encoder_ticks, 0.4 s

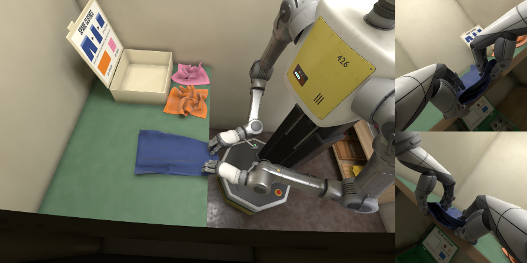R joints -8 20 -62 93 -87 -56 104, 403 -28 797, 68 4 -73, 73 5 68, 0, tips 17 39 135, 26 54 136, 2 53 137, -11 50 131. L joints -16 19 -40 107 -8 -8 13, 437 52 795, 49 -37 -79, -63 47 -61, 37, tips 14 -22 134, 24 -74 135, 6 -76 135, -11 -81 132. Torso joints 823. Base. Camera 609 308 1654, -17 -47 -87, -96 29 3
1956,2272,1337,3110,1055,1410,3237,0,17,39,135,26,54,136,2,53,137,-11,50,131,1868,2267,1588,3262,1955,1961,2197,37,14,-22,134,24,-74,135,6,-76,135,-11,-81,132,823,0,0,2048

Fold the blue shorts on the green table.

1956,2272,1337,3110,1055,1410,3237,0,21,74,119,19,34,126,6,41,130,-11,51,132,1864,2273,1588,3272,1956,1958,2199,26,15,-26,134,24,-67,135,6,-68,135,-11,-71,132,823,0,0,2048
